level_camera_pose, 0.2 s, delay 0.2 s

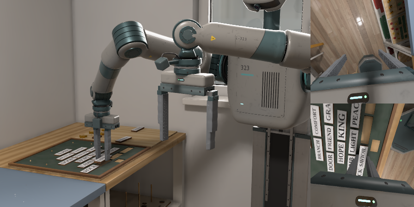R -205 536 1805, 0 100 0, 92 0 -40, 29. L 76 300 1153, 0 100 0, -78 0 62, 128. Camera 572, 0 18 98, 100 0 0
R449634701500600500592500460029 L519575538500600500422500562128

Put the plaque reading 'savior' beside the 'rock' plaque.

R449637701500600500591500459022
